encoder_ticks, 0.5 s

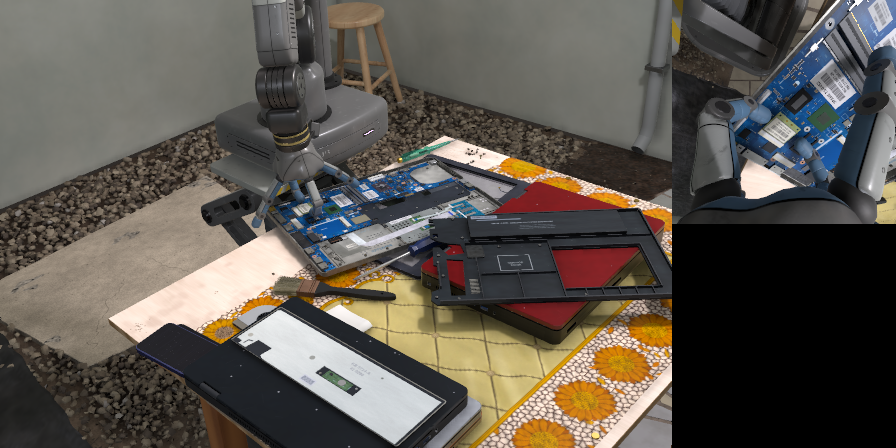R joints 43 21 138 14 23 -37, 217 -153 736, 3 9 -99, 95 -31 0, 39, tips 0 -26 111, 94 0 110, 0 26 111, -95 0 110. Torso joints 92. Camera 1120 -898 1410, -64 57 -52, 70 71 -7
2536,2291,3621,2204,2312,1622,39,0,-26,111,94,0,110,0,26,111,-95,0,110,92

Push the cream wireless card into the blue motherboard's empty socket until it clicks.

2536,2259,3621,2188,2344,1640,39,0,-26,111,96,0,109,0,26,111,-96,0,109,92
